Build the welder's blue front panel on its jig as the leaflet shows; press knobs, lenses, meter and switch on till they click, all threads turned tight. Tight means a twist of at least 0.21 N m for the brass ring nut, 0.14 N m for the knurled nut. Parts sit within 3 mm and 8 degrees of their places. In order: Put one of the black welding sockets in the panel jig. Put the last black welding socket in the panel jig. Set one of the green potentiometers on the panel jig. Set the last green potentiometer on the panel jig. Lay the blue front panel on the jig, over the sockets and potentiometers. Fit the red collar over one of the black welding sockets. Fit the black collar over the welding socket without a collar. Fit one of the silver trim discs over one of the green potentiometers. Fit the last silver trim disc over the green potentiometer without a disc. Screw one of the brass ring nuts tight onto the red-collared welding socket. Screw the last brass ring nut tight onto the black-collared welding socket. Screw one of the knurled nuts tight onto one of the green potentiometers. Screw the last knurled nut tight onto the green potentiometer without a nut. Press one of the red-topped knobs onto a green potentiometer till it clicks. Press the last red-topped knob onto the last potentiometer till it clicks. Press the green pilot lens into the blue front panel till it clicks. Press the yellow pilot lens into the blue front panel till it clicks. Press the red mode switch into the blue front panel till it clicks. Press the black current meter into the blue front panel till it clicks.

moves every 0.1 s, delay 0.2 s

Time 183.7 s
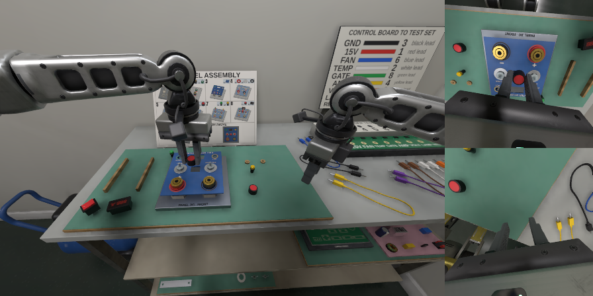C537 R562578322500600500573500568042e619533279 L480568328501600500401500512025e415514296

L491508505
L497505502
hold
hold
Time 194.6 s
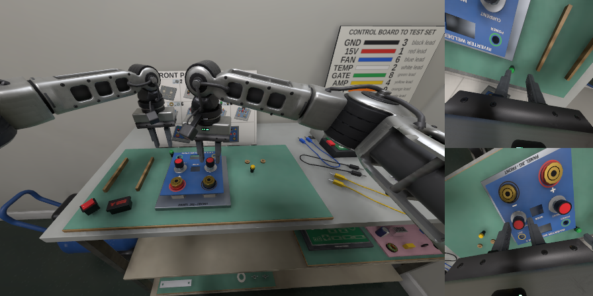C537 R493573333500600500401500511035e561529310 L452577358500600500401500487032e413523297

R545502510 L507501504
R550508511
R549512510
R542514508
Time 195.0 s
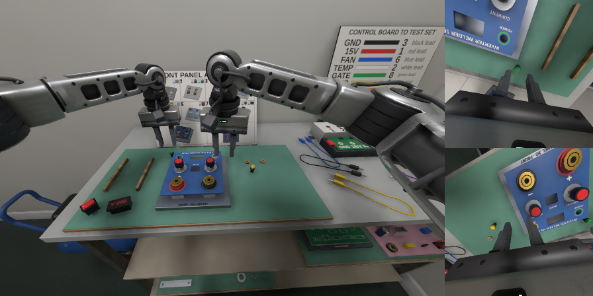C537 R506569336500600500401500511032e572528309 L455577360500600500401500487032e417523299

R533514507
R521513505
R510510503
R503506501 L500500500
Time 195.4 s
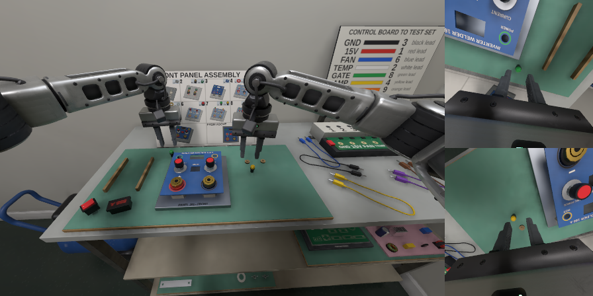C537 R524575339500600500401500511032e586532305 L456577360500600500401500487032e417523299

R501502500
hold
hold
L501507500
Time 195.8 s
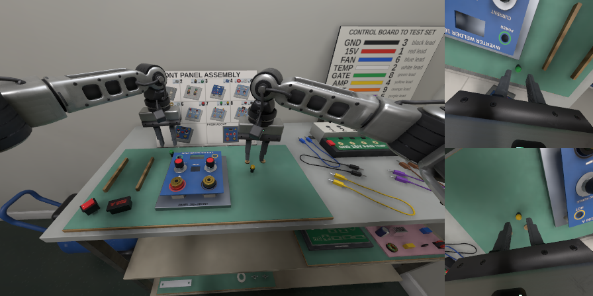C537 R527577340500600500401500511032e589534304 L456577360500600500401500487032e417523299

L501513500
L501517500
L500516501
L500513500
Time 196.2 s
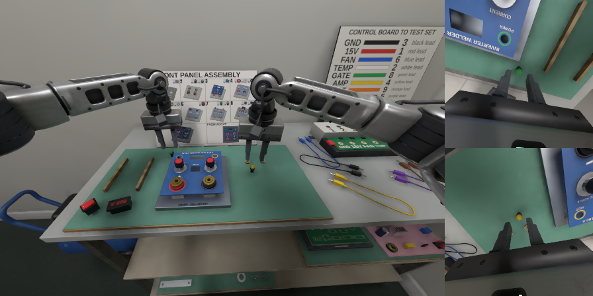C537 R527577340500600500401500511032e589534304 L456581360500600500401500487032e417525299

L500509500
L500504500
hold
hold
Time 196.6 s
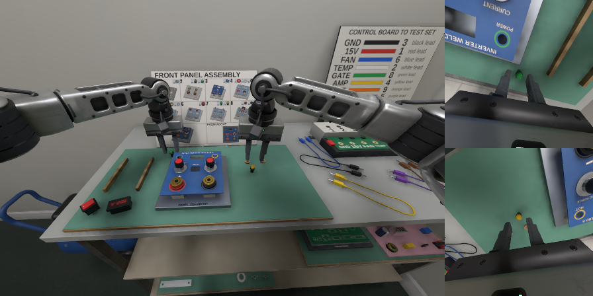C537 R527577340500600500401500511032e589534304 L456586360500600500401500487032e417527300

L500500500500500500475
hold
hold
hold
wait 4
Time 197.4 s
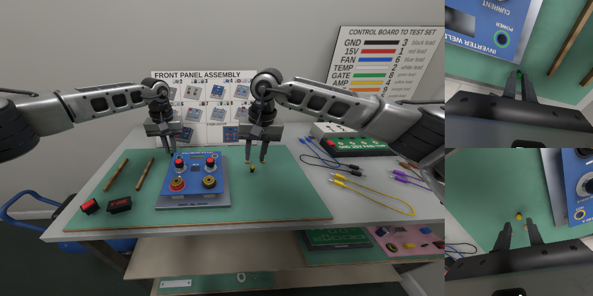C537 R527577340500600500401500511032e588534304 L456586360500600500401500487012e417527300

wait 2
L500491500
L500481499
L504471495
L509467489
L516471481
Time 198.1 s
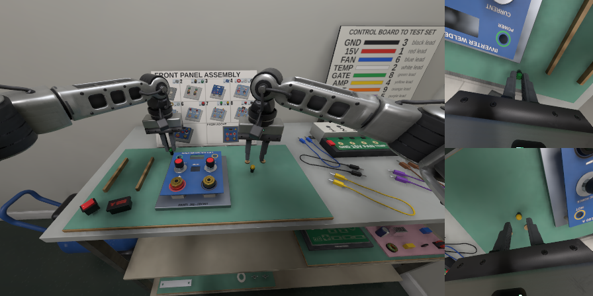C537 R527577340500600500401500511032e588534304 L456582360500600500401500487012e417526299

L520482475
L520494475
L517502479
L511506485
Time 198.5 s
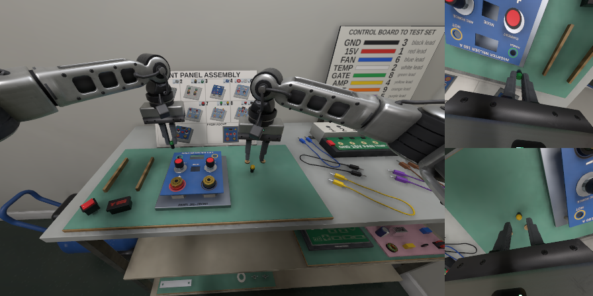C537 R527577340500600500401500511032e588534304 L462571353500600500401500487012e415520298

L506507492
L503504497
L501502499
hold
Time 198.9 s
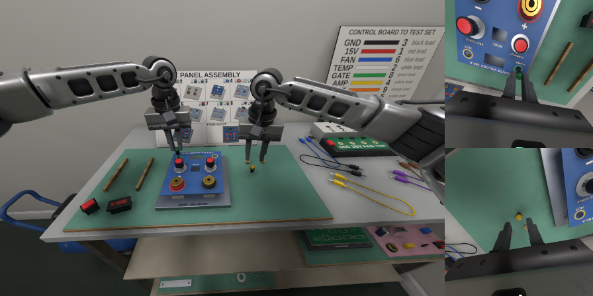C537 R527577340500600500401500511032e588534304 L467572346500600500401500487012e414520297

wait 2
L500501501
L500502501
L500504500
L500505500
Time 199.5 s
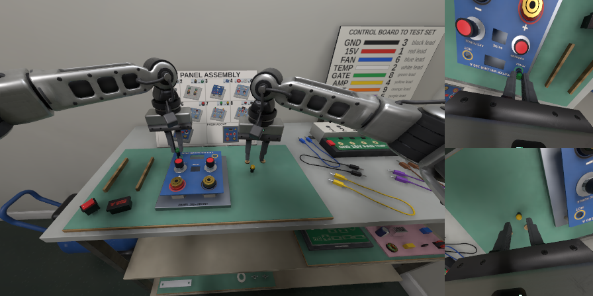C537 R527577340500600500401500511032e588534304 L467573346500600500401500487012e414520297

L500505500
L500505500
L500505500
L499505500
